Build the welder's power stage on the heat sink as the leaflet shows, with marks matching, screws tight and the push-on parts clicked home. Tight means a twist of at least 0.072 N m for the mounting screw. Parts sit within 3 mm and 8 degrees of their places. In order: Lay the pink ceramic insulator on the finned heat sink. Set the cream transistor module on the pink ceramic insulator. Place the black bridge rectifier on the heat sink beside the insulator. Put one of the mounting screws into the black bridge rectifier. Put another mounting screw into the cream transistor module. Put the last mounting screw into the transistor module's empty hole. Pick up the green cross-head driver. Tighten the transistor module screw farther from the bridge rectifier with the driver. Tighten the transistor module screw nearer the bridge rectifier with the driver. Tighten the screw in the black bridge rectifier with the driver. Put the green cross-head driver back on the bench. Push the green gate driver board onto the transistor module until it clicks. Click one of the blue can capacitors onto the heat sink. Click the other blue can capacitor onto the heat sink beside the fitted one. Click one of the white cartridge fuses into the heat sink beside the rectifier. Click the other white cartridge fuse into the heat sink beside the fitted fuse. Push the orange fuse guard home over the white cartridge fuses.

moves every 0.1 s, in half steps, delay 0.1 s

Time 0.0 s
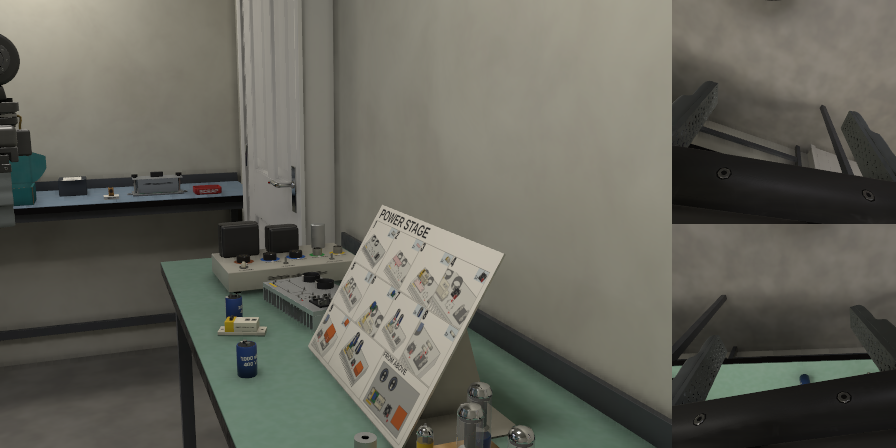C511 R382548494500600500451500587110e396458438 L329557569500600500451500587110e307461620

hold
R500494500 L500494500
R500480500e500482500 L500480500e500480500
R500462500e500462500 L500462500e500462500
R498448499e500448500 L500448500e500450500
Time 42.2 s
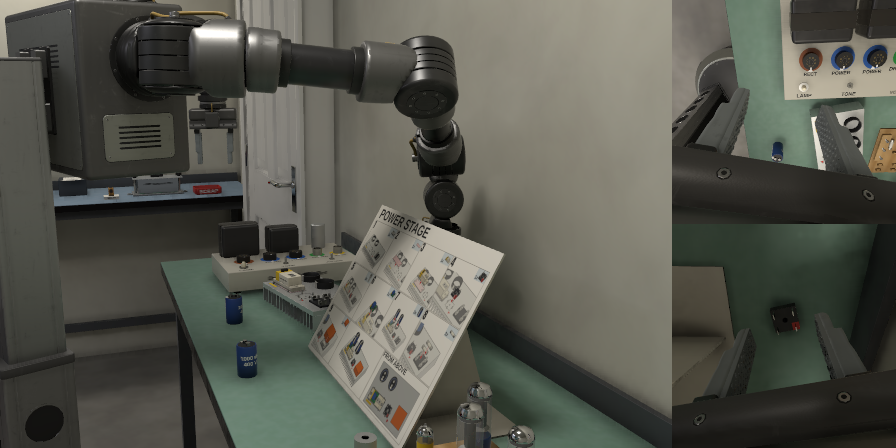C511 R551611573500600500584500554054e535501529 L427549679500600500600500508060e376458705

R502528493e497524497
Re499516496
R500502500
hold
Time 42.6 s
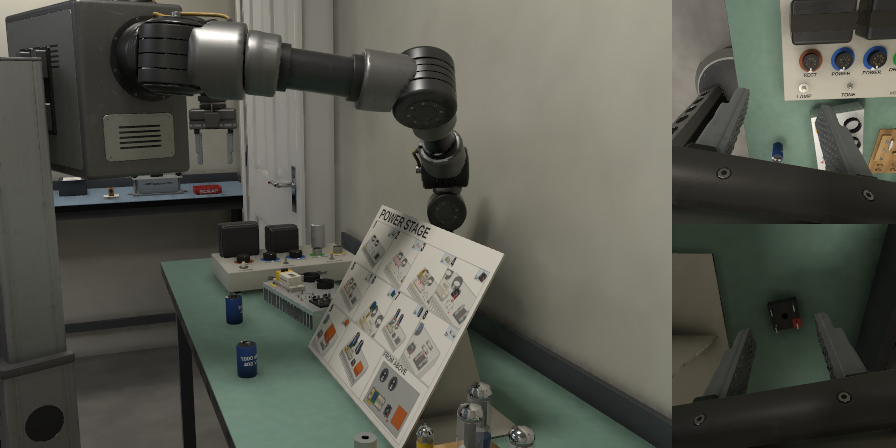C511 R551615572500600500584500554054e534504528 L427549679500600500600500508060e376458705

hold
R500514503500500500490
R501530504500502500500
R501540504
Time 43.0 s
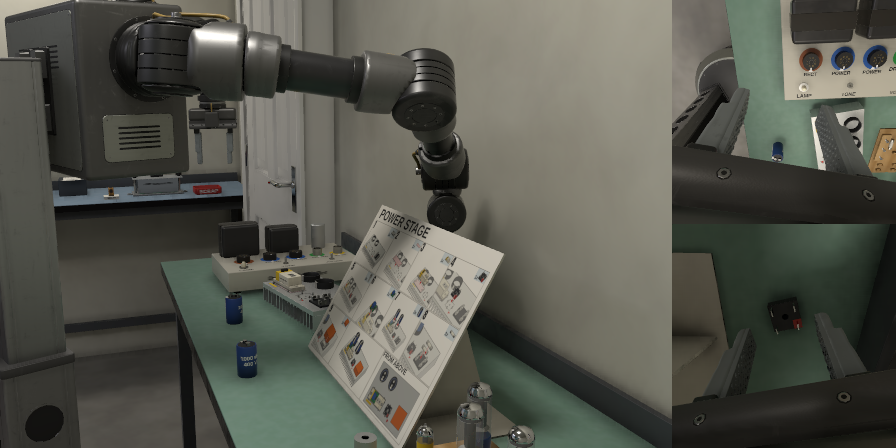C511 R551617572500600500584500554050e534506529 L427549679500600500600500508060e376458705

R501536501
R500524500
hold
hold
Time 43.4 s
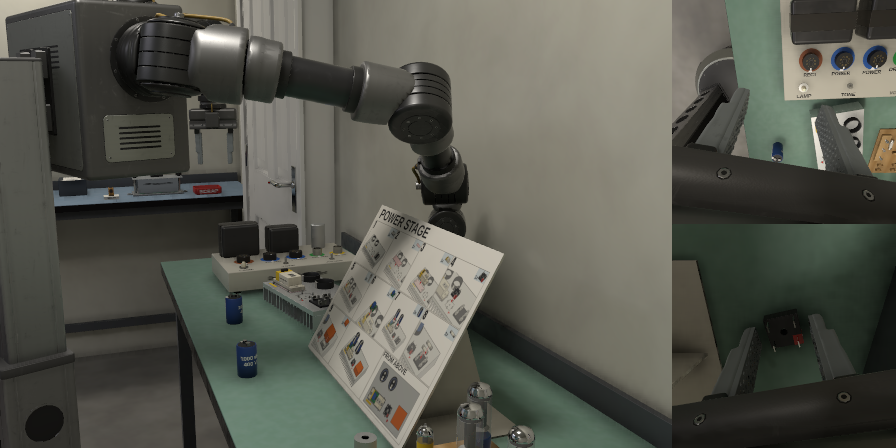C511 R551622572500600500585500553044e533510531 L427549679500600500600500508060e376458705

R500498500500500500460
R500498500500500500460
R500498500500500500460
R500500500500500500465
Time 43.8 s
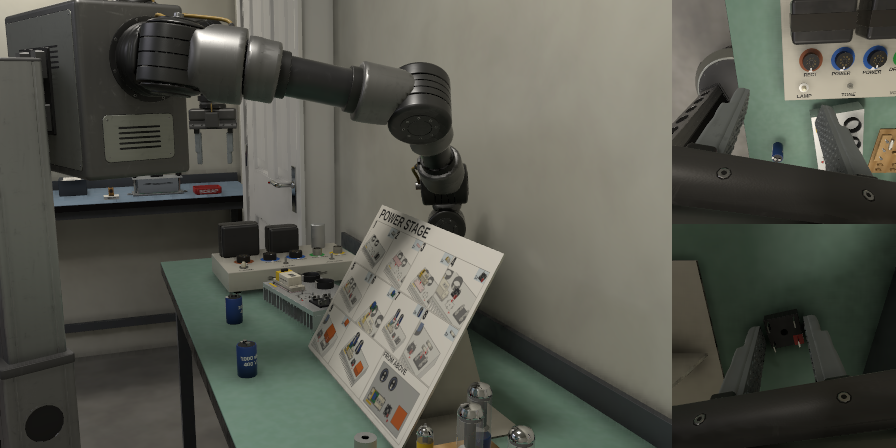C511 R551622572500600500585500553028e533510531 L427549679500600500600500508060e376458705

hold
hold
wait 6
R500478500500504500500
R499452501500510500500
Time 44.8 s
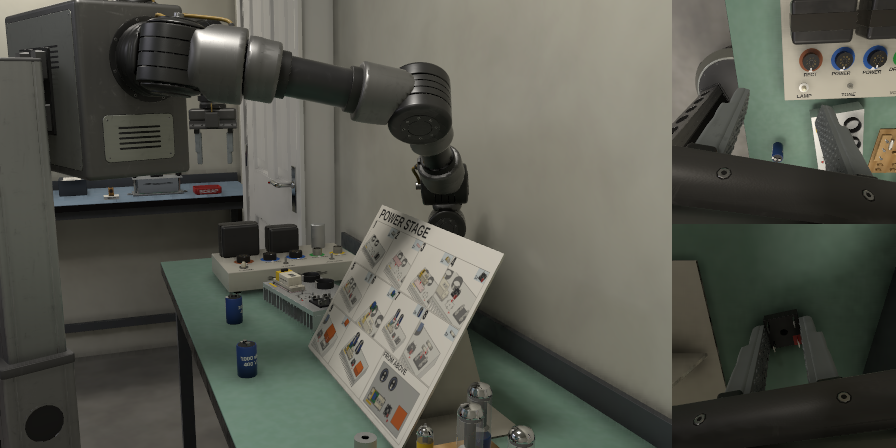C511 R551621572500600500585500553028e533509531 L427549679500600500600500508060e376458705

R497420508500520500500
R491406517500530500500
R484404536500540500500
R475420555500544500500
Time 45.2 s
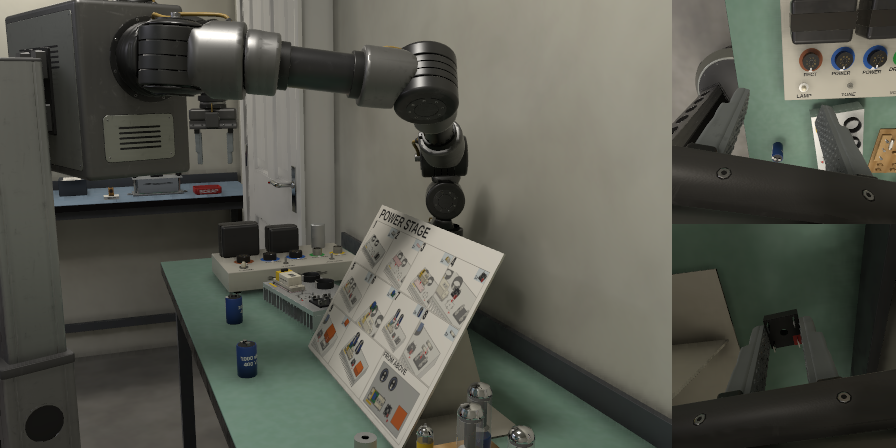C511 R550605575501600501593499536028e535499527 L427549679500600500600500508060e376458705

R461450579499550501500
R451476592499556501500
R433496593500560500500
R421504582500564500500
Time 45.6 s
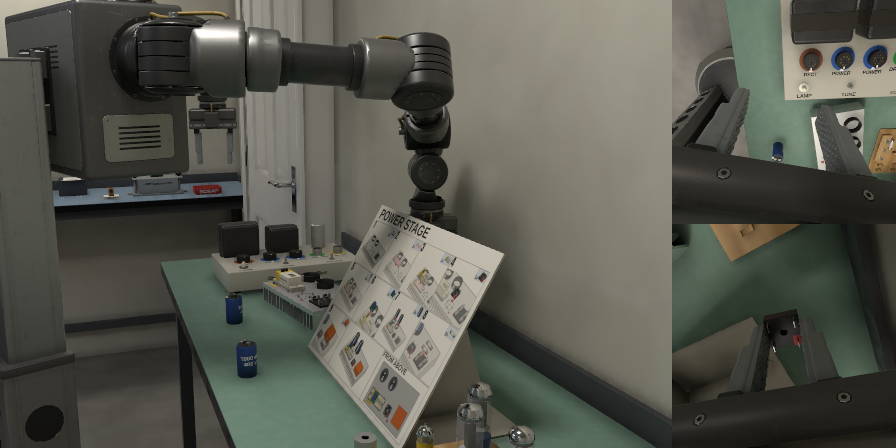C511 R541598591500600500600500501028e533499539 L427549679500600500600500508060e376458705

R407504570500564500500e482520557
R399504559501566501500e482520554
R393504548503566500500
R390506540500564500500
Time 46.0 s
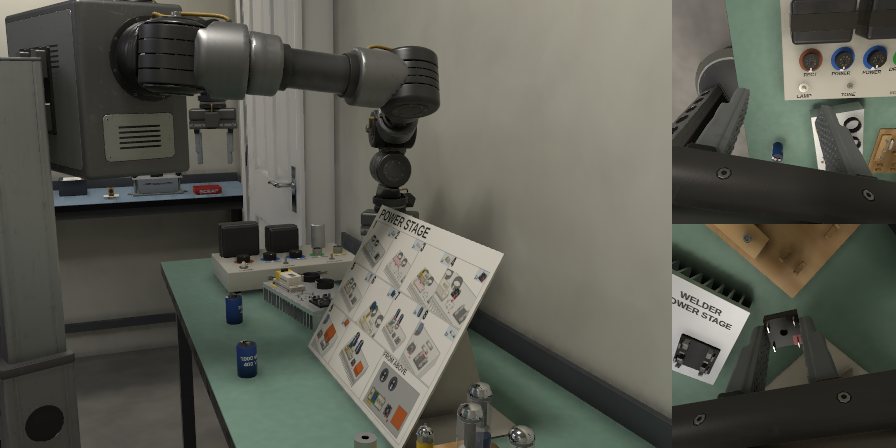C511 R522599603500600500591500459028e530503549 L427549679500600500600500508060e376458705

R389504538500562500500e476518554
R389502536500560500500e473506562
R388506531500556500500e470506562
R389510530500550503500e464506568
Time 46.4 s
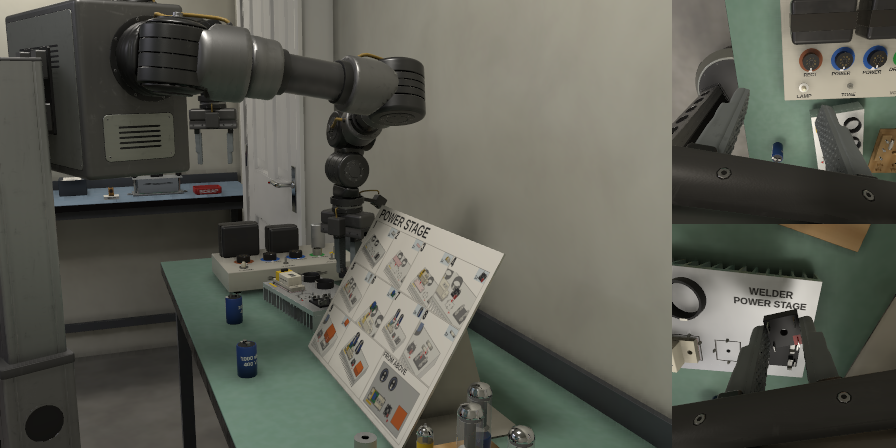C511 R503600609501600500571500430028e526506557 L427549679500600500600500508060e376458705

R400518526500540503500e461510565
R420524521500530500500
R447534513500520500500
R474536507500512500500
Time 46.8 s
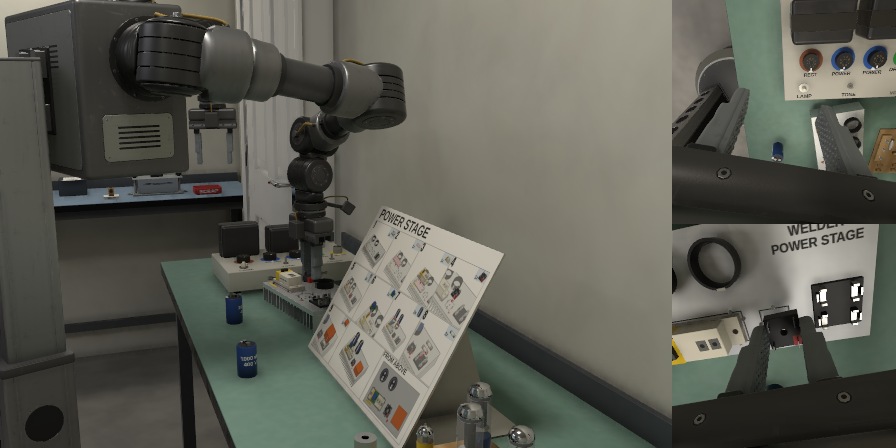C511 R484604615501600500551500414028e517509571 L427549679500600500600500508060e376458705

R493526501
hold
hold
hold
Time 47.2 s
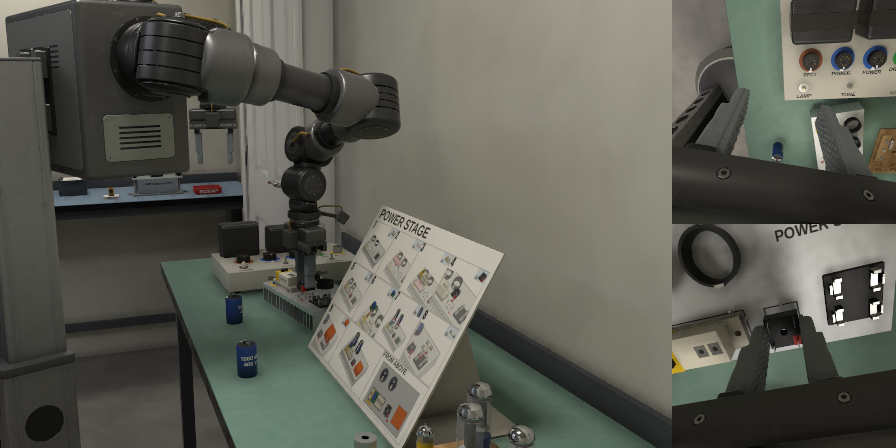C511 R483608615500600500549500413028e516512572 L427549679500600500600500508060e376458705

hold
R499504501500502500500
R499508501
R499510501
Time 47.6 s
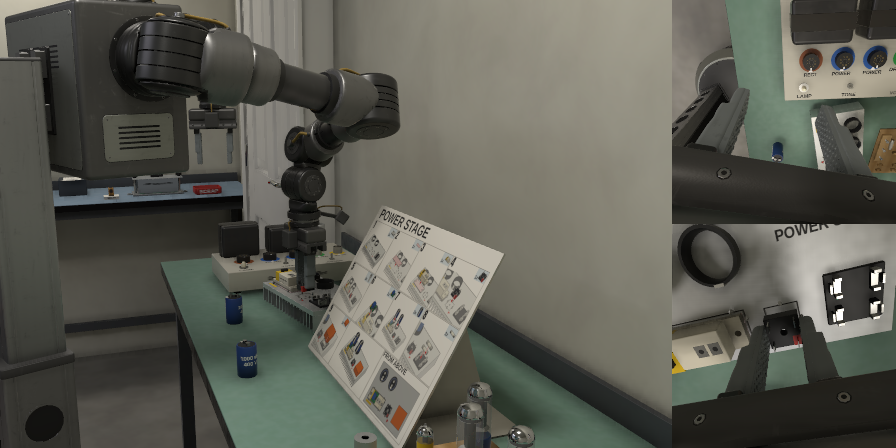C511 R483608615500600500548500412028e516513572 L427549679500600500600500508060e376458705

R500508500
R500508500
R500510500
R500510500
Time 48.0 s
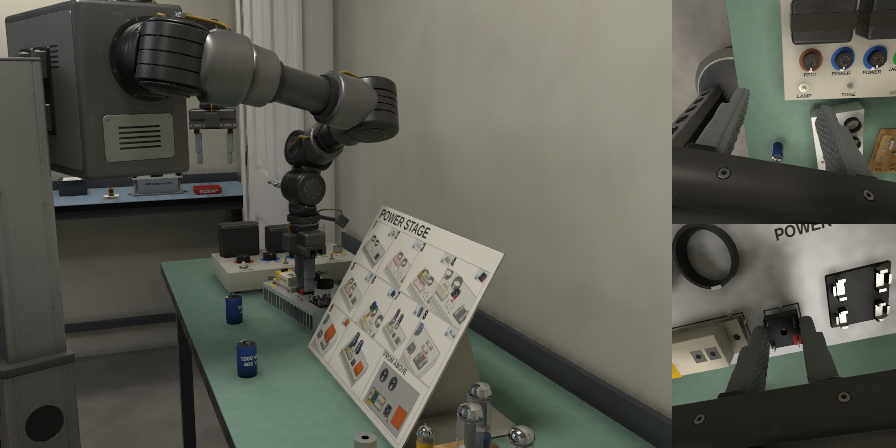C511 R483610615500600500548500412028e516514572 L427549679500600500600500508060e376458705

R500510500
R500508500
hold
hold
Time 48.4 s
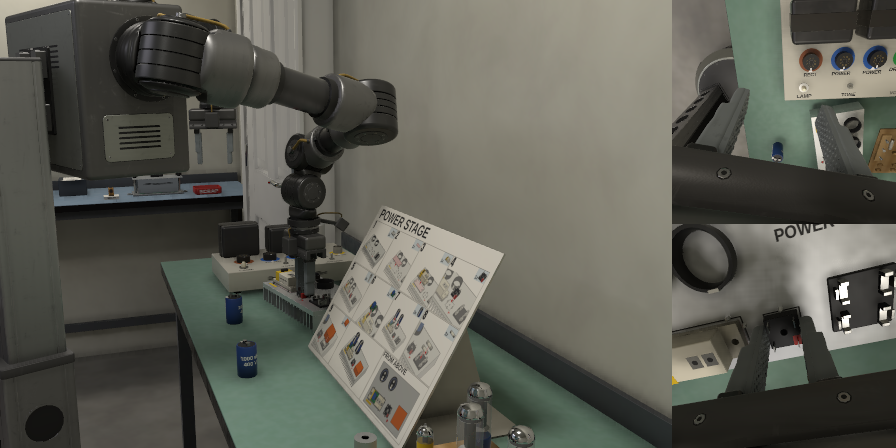C511 R483612615500600500548500412028e515515572 L427549679500600500600500508060e376458705

R499502499500500500511
hold
hold
hold
hold
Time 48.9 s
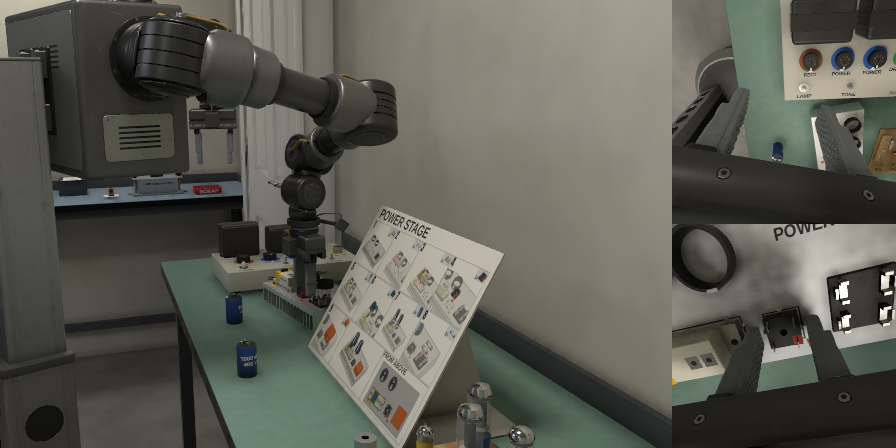C511 R483612615500600500548500412039e515515572 L427549679500600500600500508060e376458705

hold
R500478500500500500495
R504458502500506500500
R517442509500520500500
R532446517500538500500e511450501
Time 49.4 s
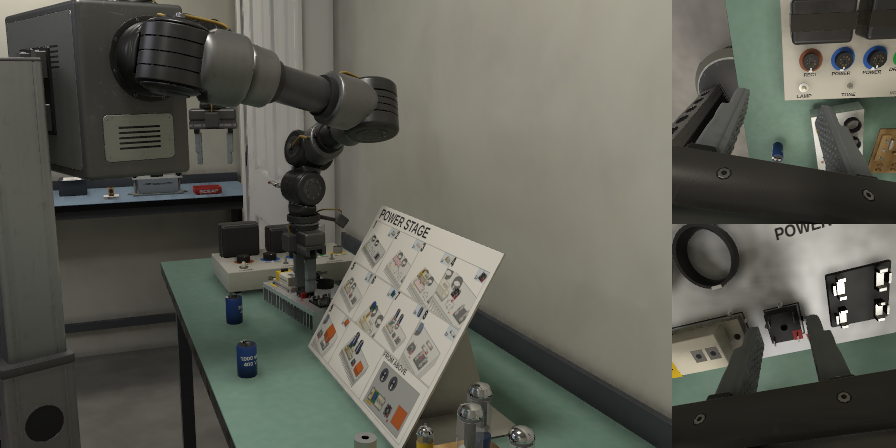C511 R484607615500600500546500411034e517511572 L427549679500600500600500508060e376458705

R551460529500558500500e507452505
R569478537500574500500e504470502
R574494543500582500500
R574504541500584500500
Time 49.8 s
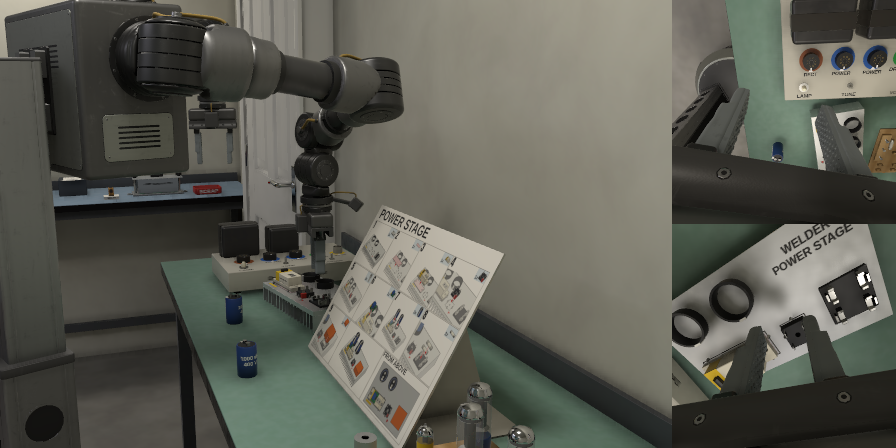C511 R492600620501600500515500401034e518505572 L427549679500600500600500508060e376458705

R569512537500584500500
R568516536500584500500
R570518539501586499500
R570522539501584499500
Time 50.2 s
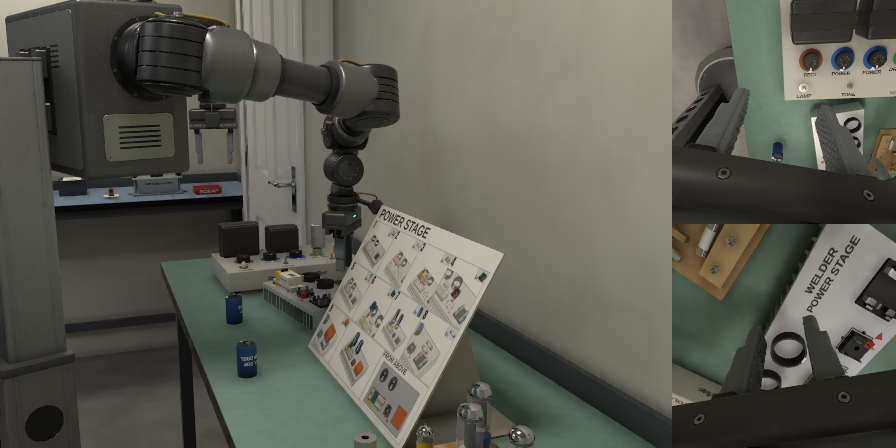C511 R506602628500600500459500409034e516508574 L427549679500600500600500508060e376458705

R572530540501578499500
R565538536500566500500
R545542526501546499500
R525540515501526499500
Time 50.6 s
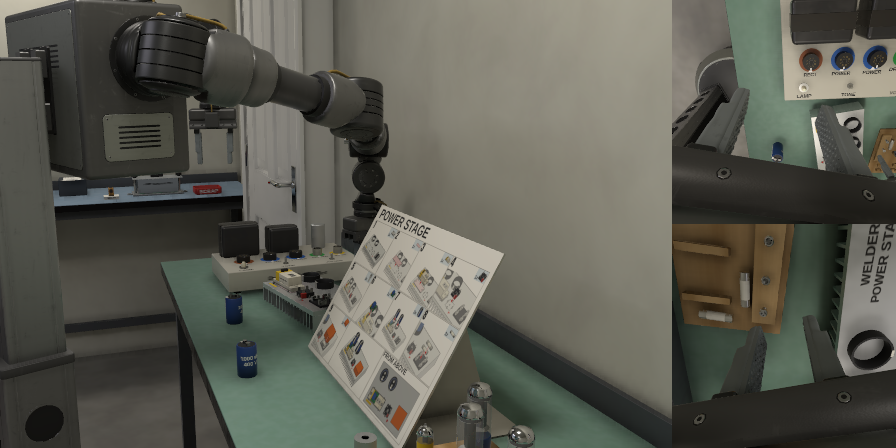C511 R520608636499600500417499445034e505516583 L427549679500600500600500508060e376458705

R511526506501510499500
R504512502
hold
hold
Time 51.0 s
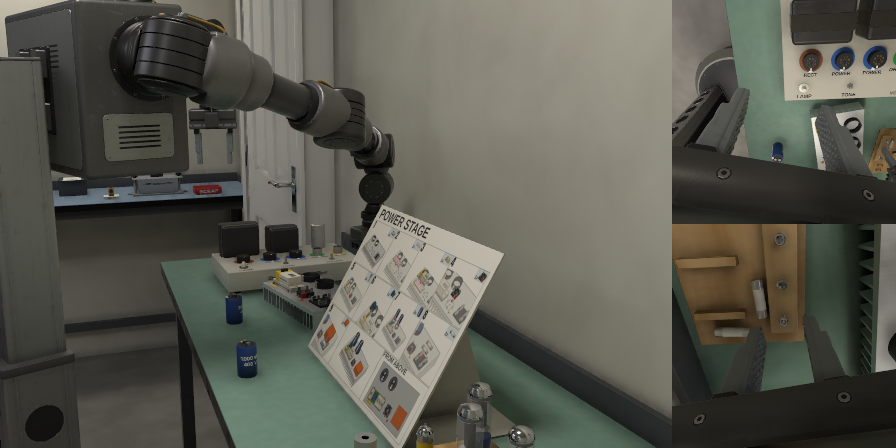C511 R522613637500600500413500451034e502518586 L427549679500600500600500508060e376458705

hold
R499512501500500500490
R498522504
R497530503
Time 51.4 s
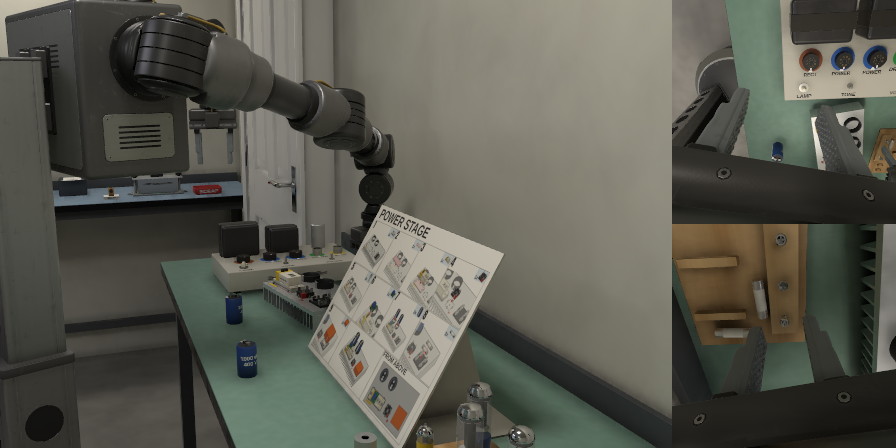C511 R522614637500600500413500451034e501519586 L427549679500600500600500508060e376458705

R499526501
R500518500
hold
hold
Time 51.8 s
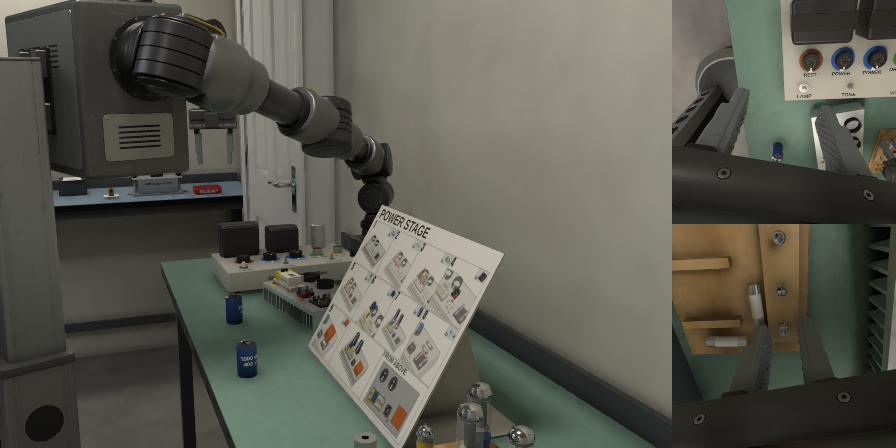C511 R522619638500600500413500451024e495523590 L427549679500600500600500508060e376458705

R500500500499500499476
hold
R500498500500500500500
R500498500
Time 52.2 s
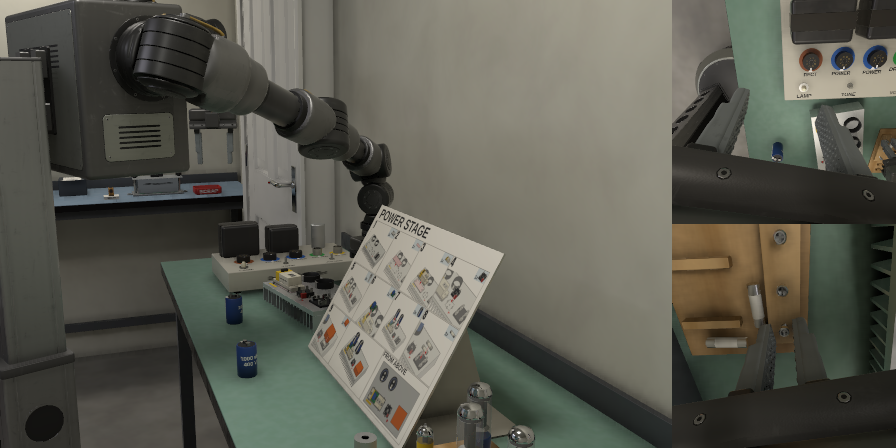C511 R522619638500600500413500451009e494523590 L427549679500600500600500508060e376458705

hold
hold
hold
hold
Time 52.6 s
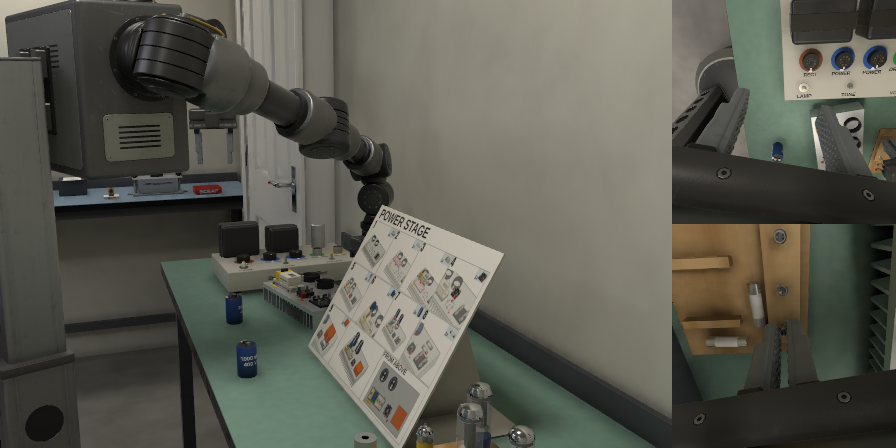C511 R522619638500600500413500451008e494523590 L427549679500600500600500508060e376458705

hold
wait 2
R499478499
R496454496
R479430486
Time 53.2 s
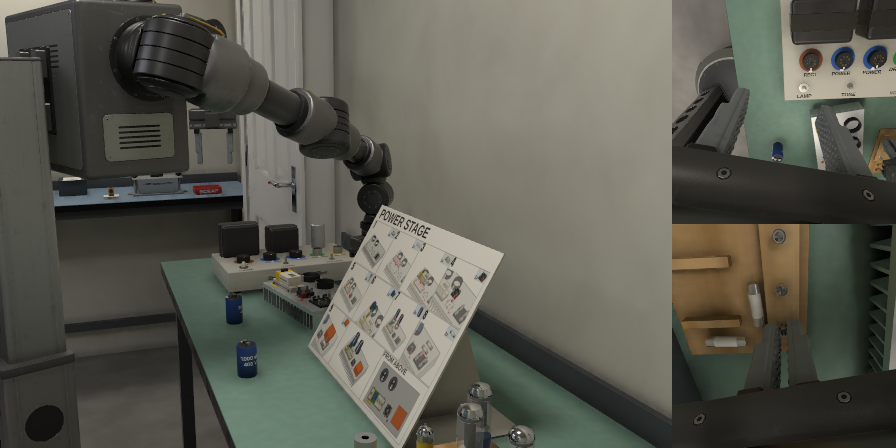C511 R522617638500600500413500451008e500520587 L427549679500600500600500508060e376458705

R459420475
R438420464e576448434
R420432454e559442446
R405448446499500501500e543438464
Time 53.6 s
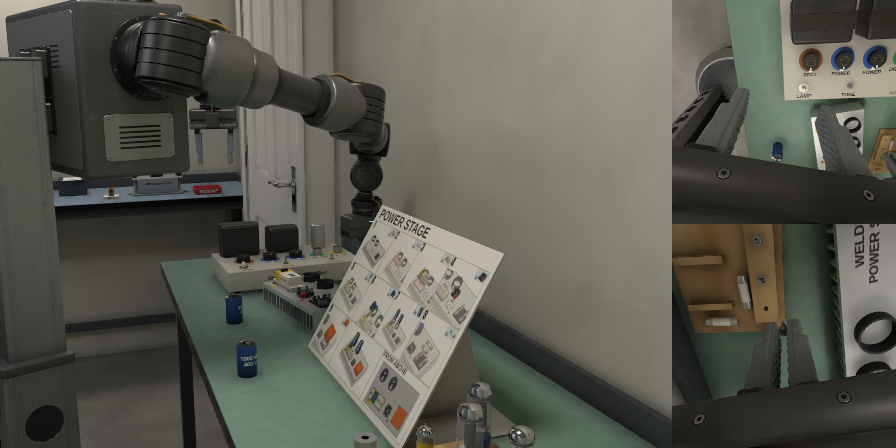C511 R514602633501600501413501451008e514511575 L427549679500600500600500508060e376458705

R398460441e528440477
R395474438e515450492
R398488438e504468502
R412514447e495488510
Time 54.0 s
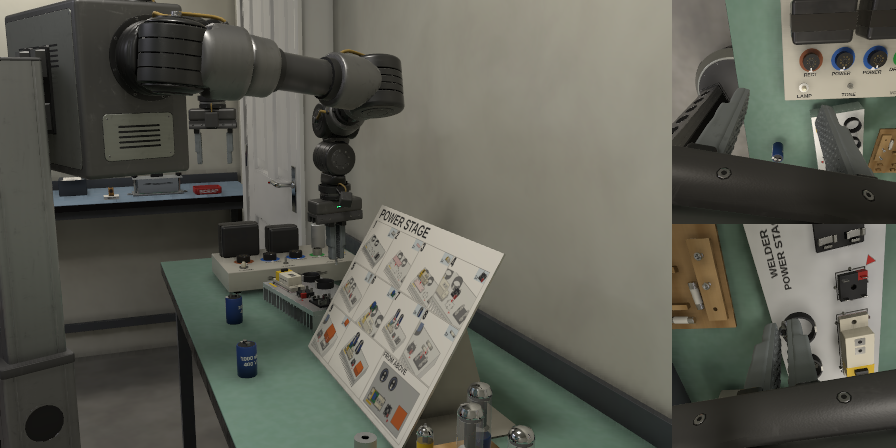C511 R497595624501600501413502451008e518502572 L427549679500600500600500508060e376457705

R431536460e491512511
R457552477e488530511
R479552489
R496536496
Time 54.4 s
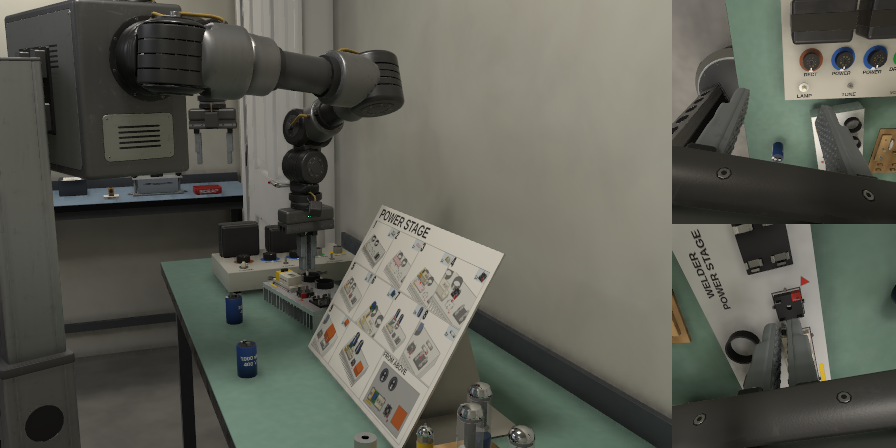C511 R483601615501600500413501451008e517505573 L427549679500600500600500508060e376457705

R500516497
hold
hold
hold
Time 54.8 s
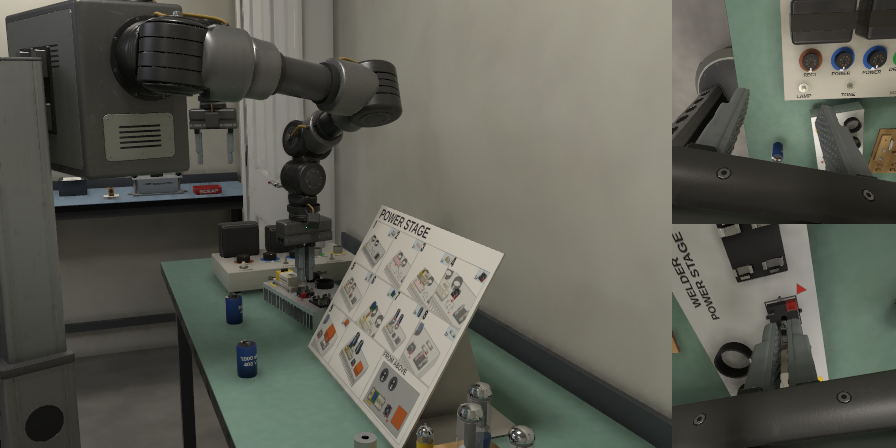C511 R483605615500600500413501451008e516507573 L427549679500600500600500508060e376458705

R500498503
hold
R500502503
R499506501
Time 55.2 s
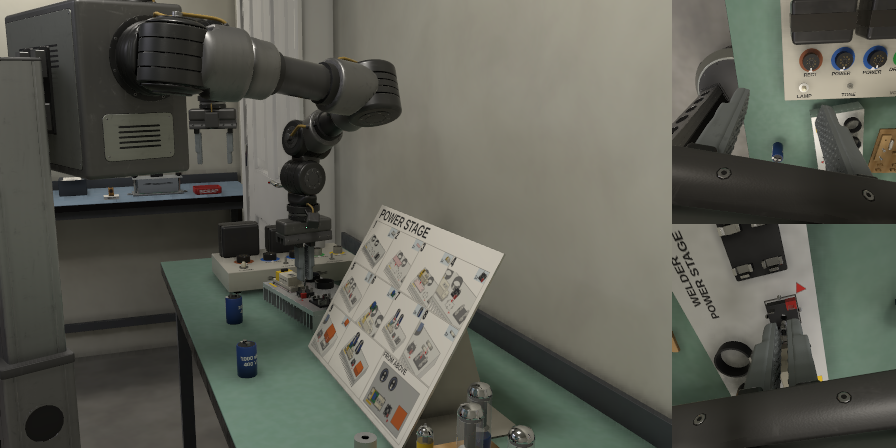C511 R483604615500600500413500451008e516506573 L427549679500600500600500508060e376458705

R499508501
R500510500
R500514500
R500518500
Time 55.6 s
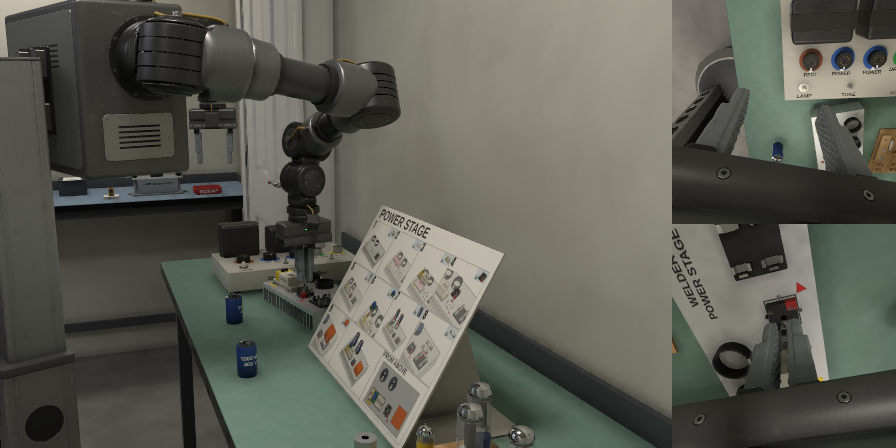C511 R483606615500600500413500451008e516508574 L427549679500600500600500508060e376458705

R500514500
hold
R500508497
hold
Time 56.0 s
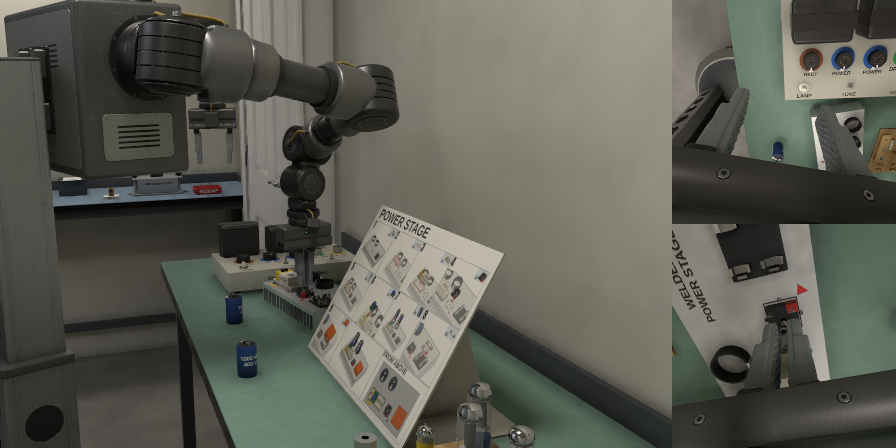C511 R483607616501600501413501451008e516509574 L427549679500600500600500508060e376458705

hold
R500506497
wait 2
R502506496
hold
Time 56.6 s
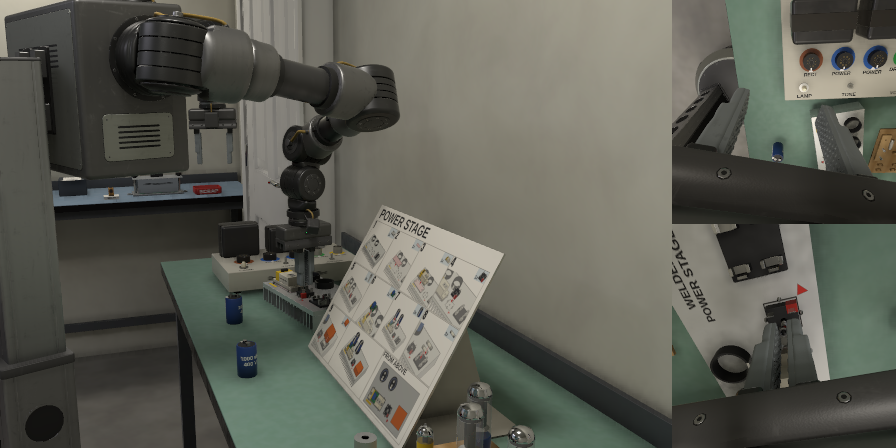C511 R483607616500600501413501451008e516509574 L427549679500600500600500508060e376458705

R503506497
R503506500
R501506501
hold
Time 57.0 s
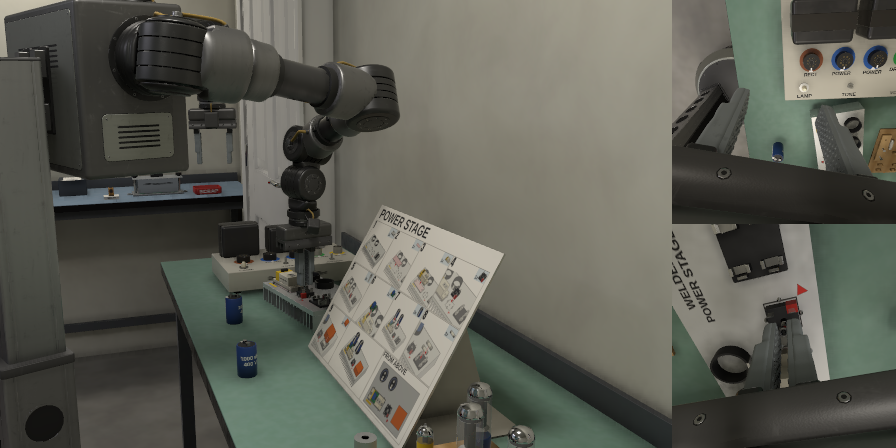C511 R483607616500600500413500451008e516509573 L427549679500600500600500508060e376458705

R499506501
R497506500
R496506498
R497506497
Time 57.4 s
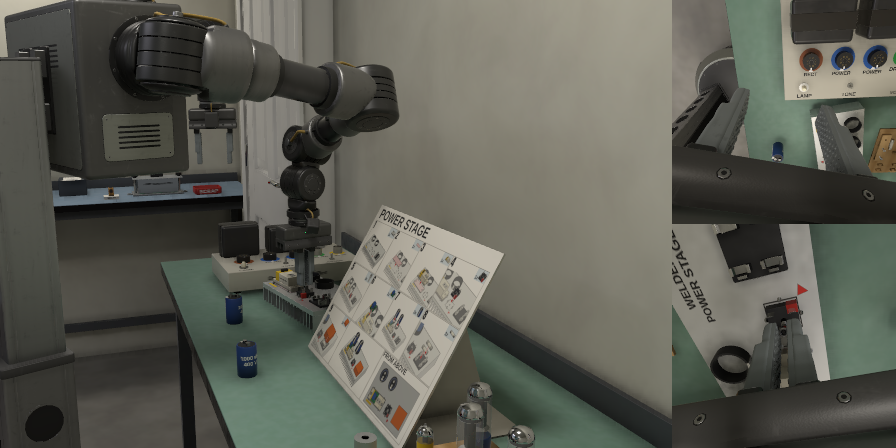C511 R483607616501600500413501451008e515509574 L427549679500600500600500508060e376458705

R499506496
hold
R502506496
R500506497
hold
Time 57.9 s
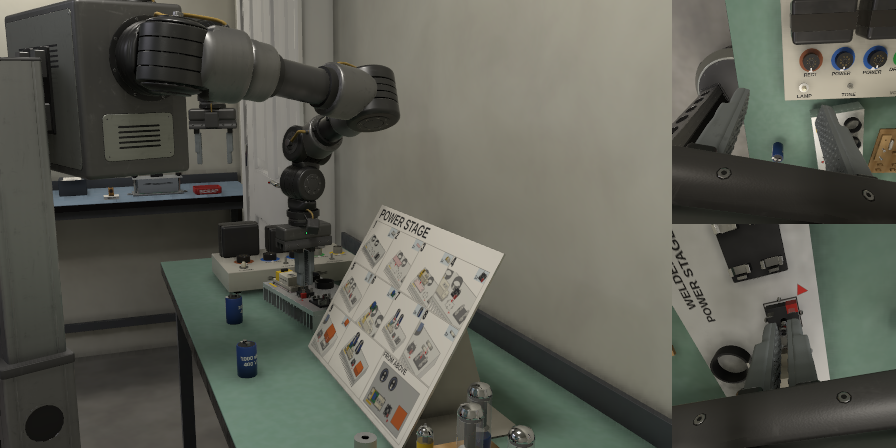C511 R483607616500600501413501451008e516509573 L427549679500600500600500508060e376458705

hold
R499508499
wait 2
R499500499
R500492497
R501484499
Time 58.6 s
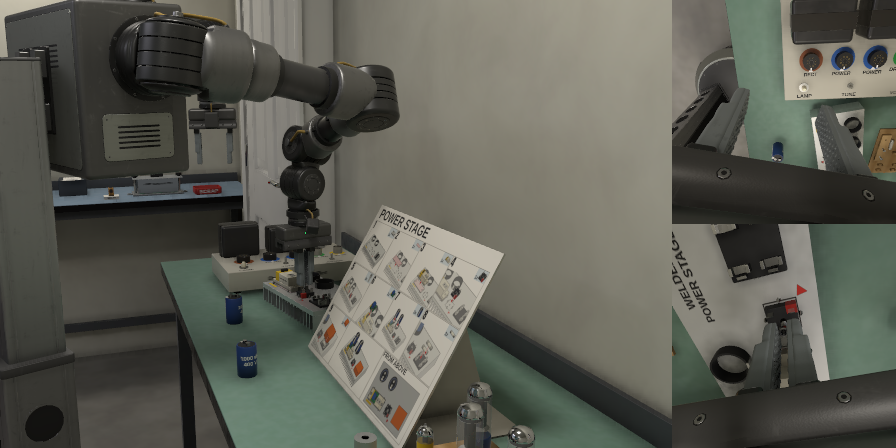C511 R483607615500600500413501451008e516509573 L427549679500600500600500508060e376458705

R500480500
hold
hold
hold
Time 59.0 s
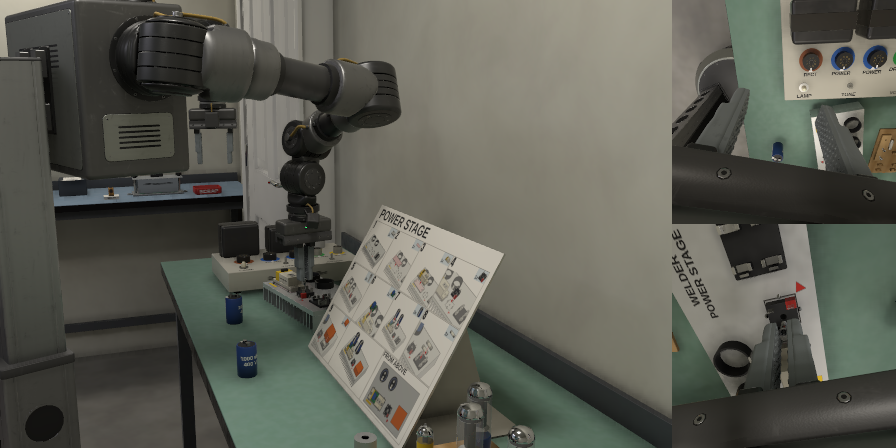C511 R483605615500600500413501451008e516507573 L427549679500600500600500508060e376458705

hold
R501500499
R503500497
R503502497
R501504499
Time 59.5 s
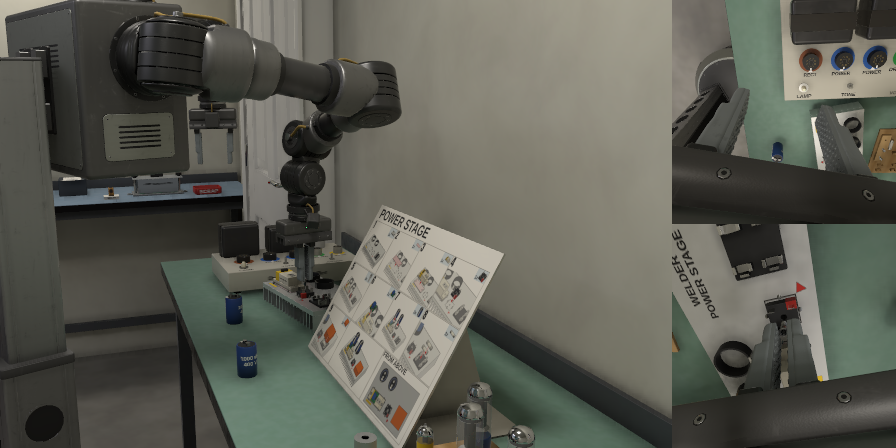C511 R483605615500600500413500451008e516507573 L427549679500600500600500508060e376458705

R501508499
R500510500
R500516500
R500518500
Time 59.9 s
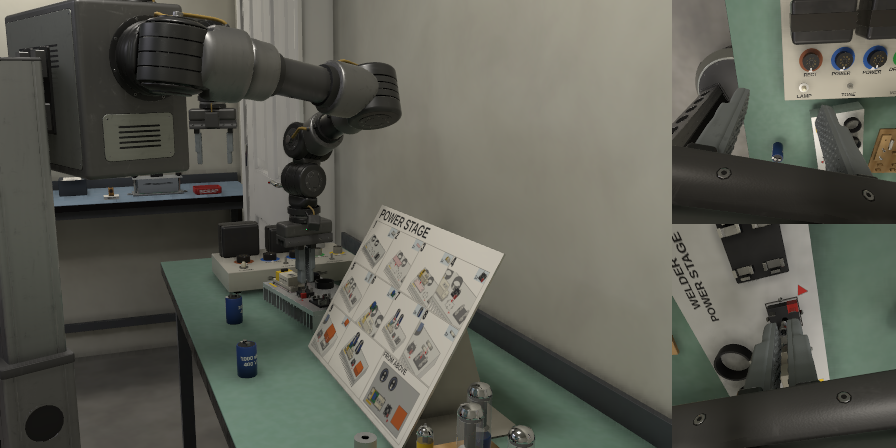C511 R483606615500600500413500451008e516508573 L427549679500600500600500508060e376458705

R500514500
hold
hold
hold
